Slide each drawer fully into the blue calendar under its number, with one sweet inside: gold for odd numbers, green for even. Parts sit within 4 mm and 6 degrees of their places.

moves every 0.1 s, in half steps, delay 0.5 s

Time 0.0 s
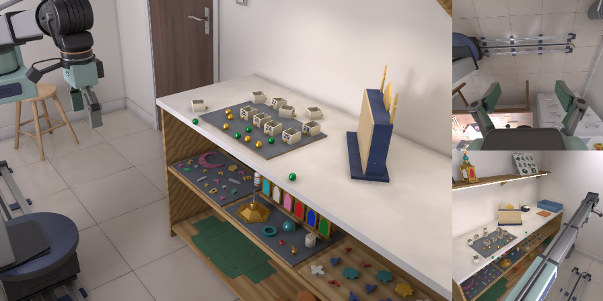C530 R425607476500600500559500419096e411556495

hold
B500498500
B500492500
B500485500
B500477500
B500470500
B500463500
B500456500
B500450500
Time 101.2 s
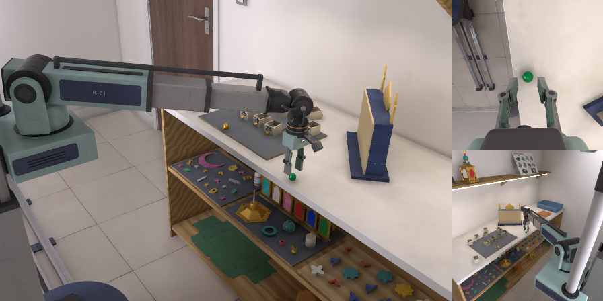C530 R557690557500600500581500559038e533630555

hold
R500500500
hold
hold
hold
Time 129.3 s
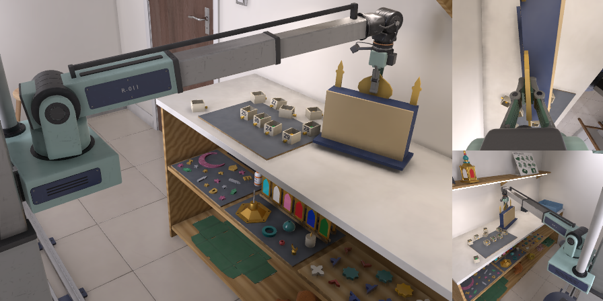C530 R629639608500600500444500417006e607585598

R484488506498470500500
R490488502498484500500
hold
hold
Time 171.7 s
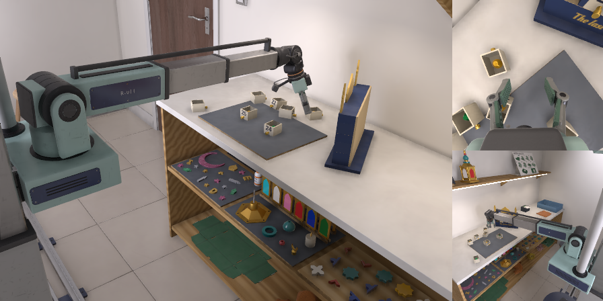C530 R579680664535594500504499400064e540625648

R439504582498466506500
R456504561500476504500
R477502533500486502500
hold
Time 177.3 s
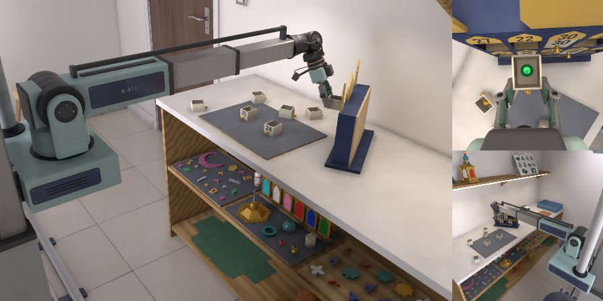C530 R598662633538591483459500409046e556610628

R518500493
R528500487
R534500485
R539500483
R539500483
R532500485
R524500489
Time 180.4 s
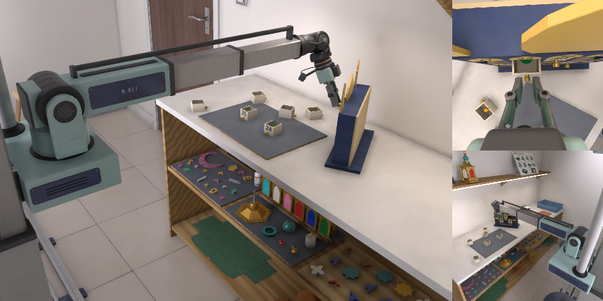C530 R604661630538591482459500409020e562610626

R530500485
R524500491
R514500494
hold
R502500498
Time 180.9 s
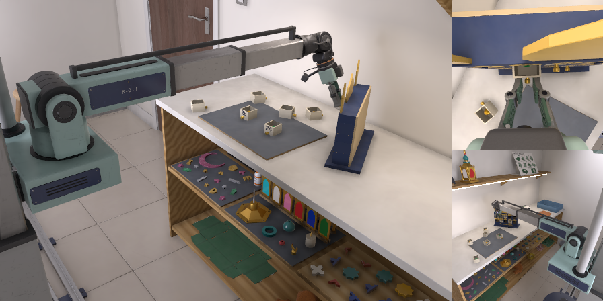C530 R607661629538591482459499409020e565610625

hold
hold
hold
R486500506
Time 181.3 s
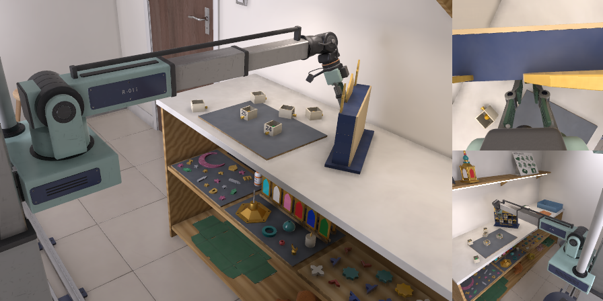C530 R610661628538591483459500409020e568610624

R468502515500498500500
R435506530500490500500
R409512543500482500500
R390520551500470500500
R384526554500462500540
R382528556502456500540
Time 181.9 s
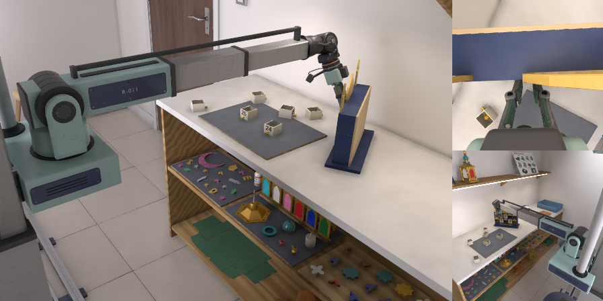C530 R609661628538591483459500409020e566610624

R380530556502454500540
R380530556500452500535
R380530556500452500500
R382530556500452500500
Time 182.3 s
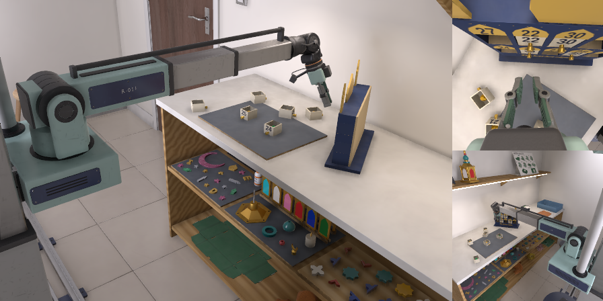C530 R594664635540591487471500404020e554611627

R380530556500452500500
R380530556500454500500
R380530556500454502500
R380532554500454502500
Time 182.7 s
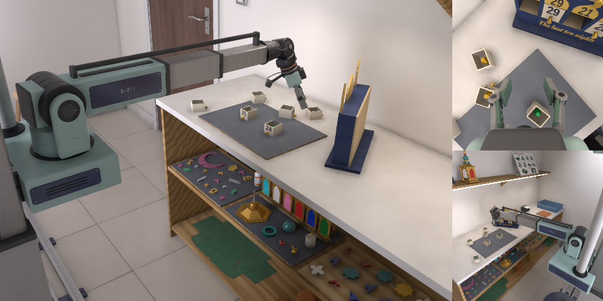C530 R574669645542591499498500400064e533616629

R382532554502452502500
R384530554502454500500
R388528553502456500500
R411522541500464500500
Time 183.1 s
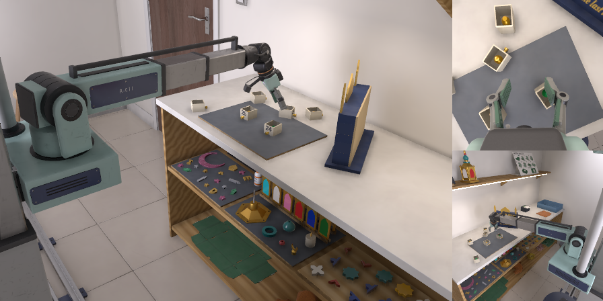C530 R550675656541591512529499404064e510621631

R435516530500474500500
R465508517
R484504508
R496502502500498502500
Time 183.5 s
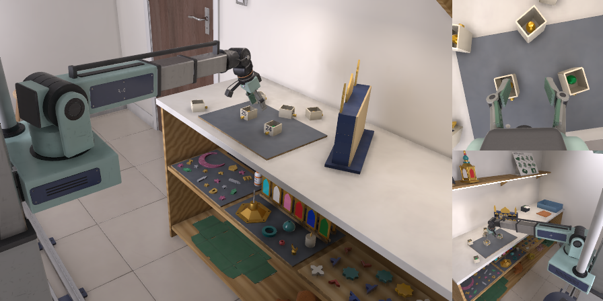C530 R533679664536591522551500414064e498625632

hold
hold
hold
R500512500
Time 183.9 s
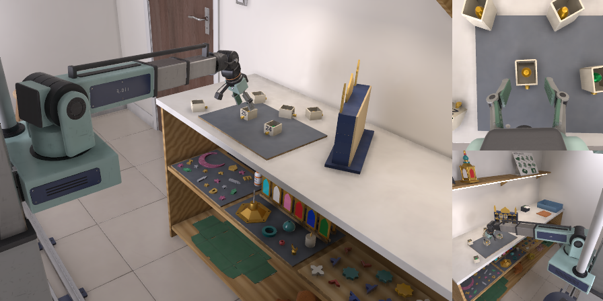C530 R522682669533590527563500423064e488628634

R500528500
R500542500
R500548500
R500542500
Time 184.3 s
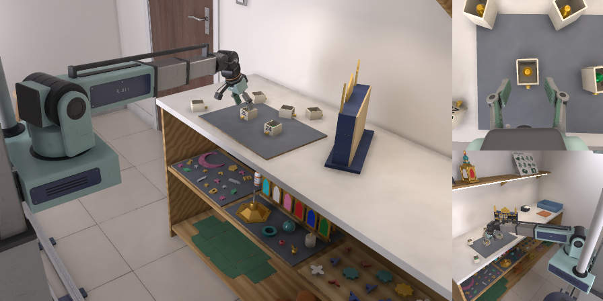C530 R522682669532591527564500423064e488628634

R500532500
R500522498
hold
hold
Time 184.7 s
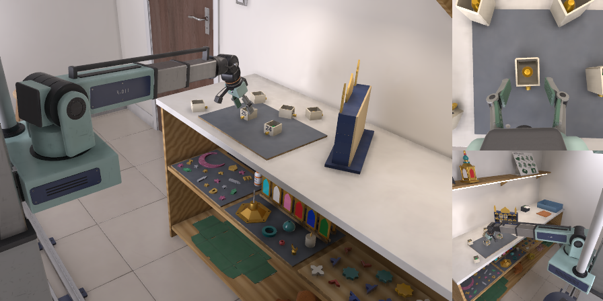C530 R522687669532591527564500423064e489631634

hold
R500500500500500500476
hold
hold
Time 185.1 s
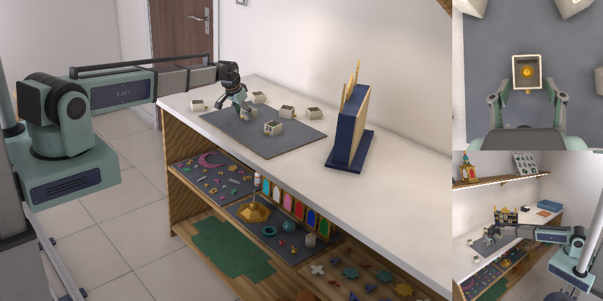C530 R522692669532591527564500423064e489636634

hold
hold
hold
R500500502500500500493
R500500502500500500504
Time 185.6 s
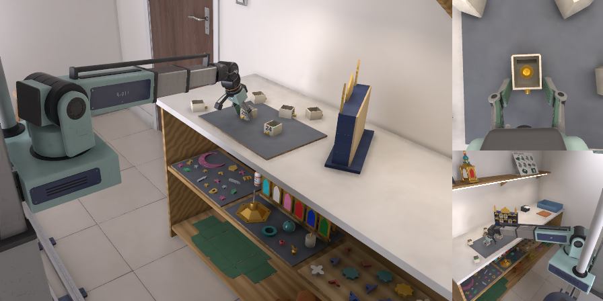C530 R522693669532591527564500423051e489637634

hold
hold
hold
hold
R502484498
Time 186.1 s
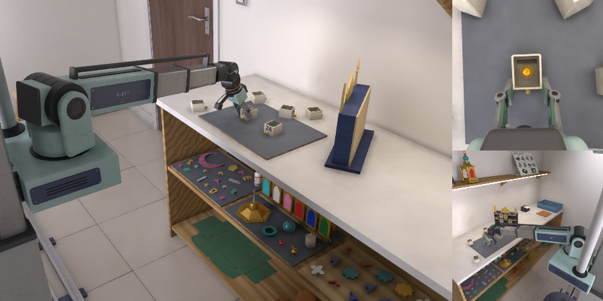C530 R522693669532591527564500423045e489637634

R504462496500502500500
R519432481500510500500
R535414463500520500500
R560420440500532500500
R578442422500540500500
R589460411500546500500
R593470407500548500500
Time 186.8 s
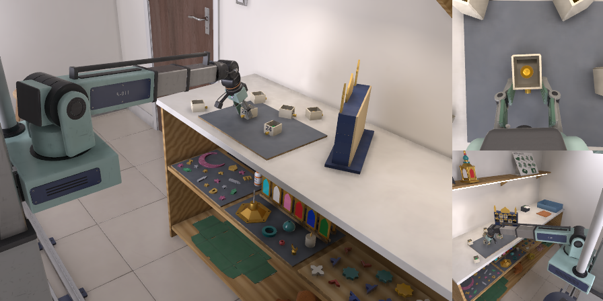C530 R522690669532591527564500423046e489635634

R593472405500550498500
R593472407498550498500
R593474407498550500500
R595474407498550500500
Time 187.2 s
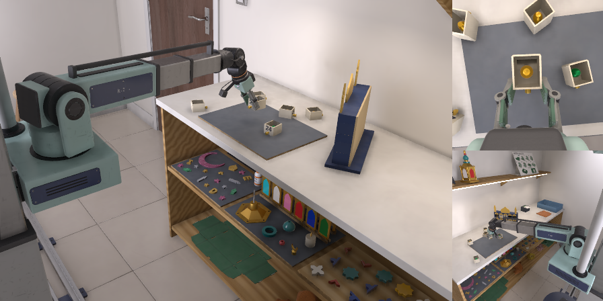C530 R533676658537591520547500412046e497622627

R593472407500550500500
R593472407500548500500
R593472405500548500500
R593474405500548500500
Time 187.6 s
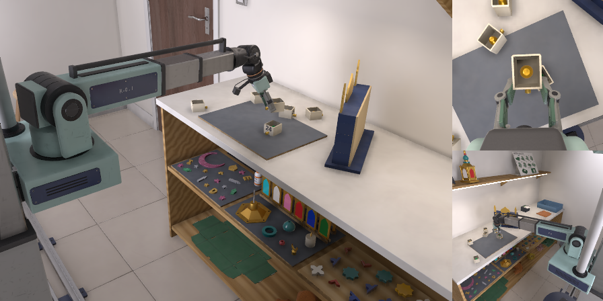C530 R549671642541591508520500402046e509618619

R593474409498548500500
R591476415498544500500
R578482434498530498500
R559492454500516498500
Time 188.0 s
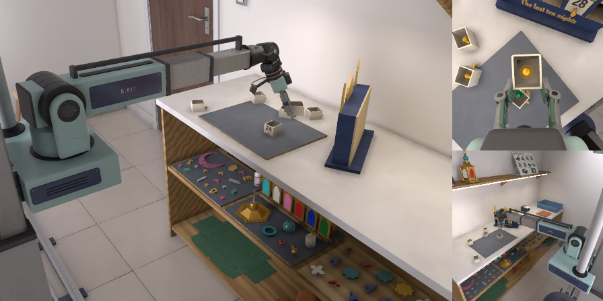C530 R565667626541591496490500400046e524614611

R535496475
R516500488500502500500
R504500498
hold
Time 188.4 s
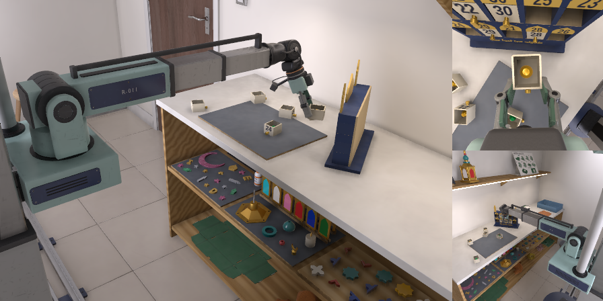C530 R581662611538591485464500407046e540610605

hold
R508500498
R518500495
R528500489
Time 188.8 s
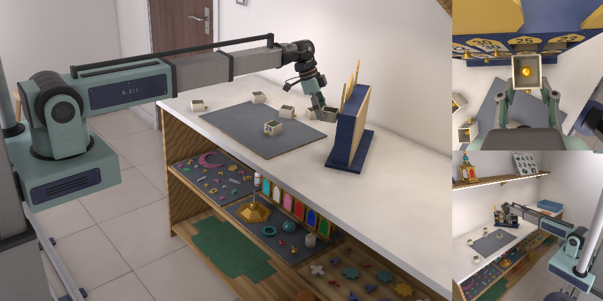C530 R587662606538591483460500409046e544610602

R534500485
R539500481
R539500481
R532500485
R524500491
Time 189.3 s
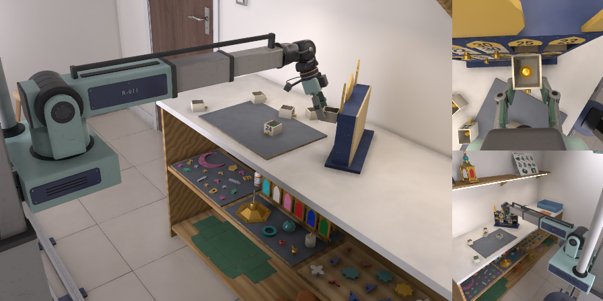C530 R589662606538591483460500409046e546610602

R514498494
R508500496500500500510
R502500498500500500507
hold
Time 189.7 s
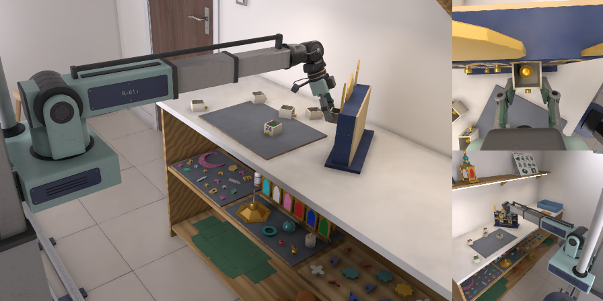C530 R594662603538591483460500409046e551610600

hold
hold
R492498504
R482498507
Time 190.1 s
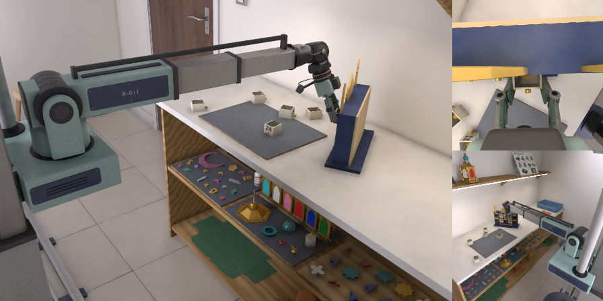C530 R597662602538591483460500409046e554610599

R474496511
R470496513
R478498511
R486498508
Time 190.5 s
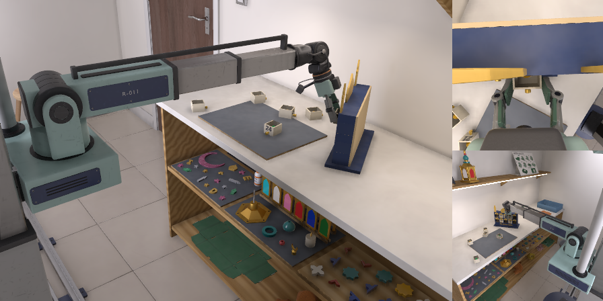C530 R597662602538591483460500409053e554610599

hold
hold
R498500500500500498467
hold
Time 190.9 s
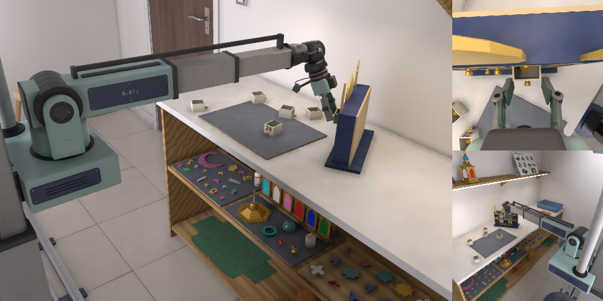C530 R593661603538591483460500409053e550609600

hold
hold
R502500500
R512500494
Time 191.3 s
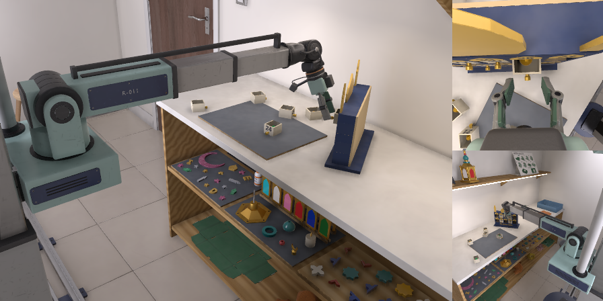C530 R592661604538591483460500409053e549609601

R522500491
R530500487
R532500485
R528500487
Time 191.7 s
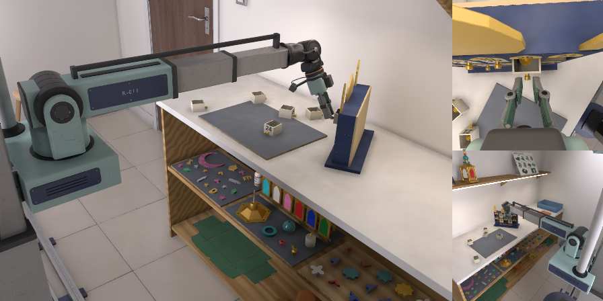C530 R592661604539591483460500409020e548609601

R520500491
R512500494
hold
hold
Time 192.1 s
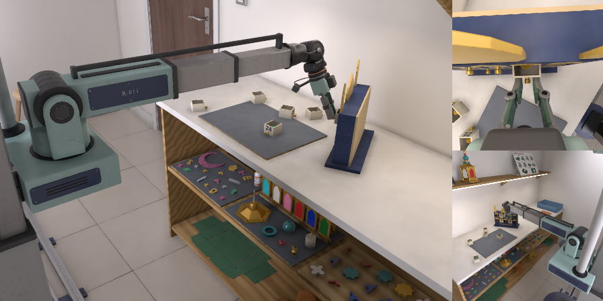C530 R595661603539591483460500409020e551609600

hold
R484502508
R463502517500498500500
R437508532500486500500
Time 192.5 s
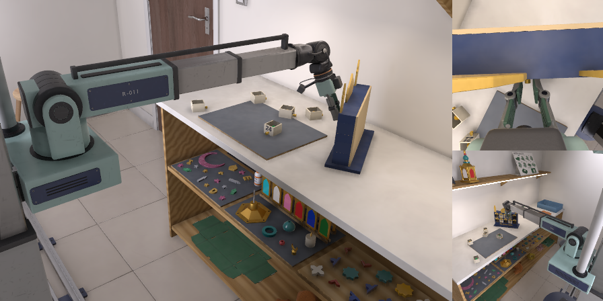C530 R599661601539591483460500409020e555609598

R421516542500474500500
R417524545500462500500
R423526546500456500540
R431528544500452500540
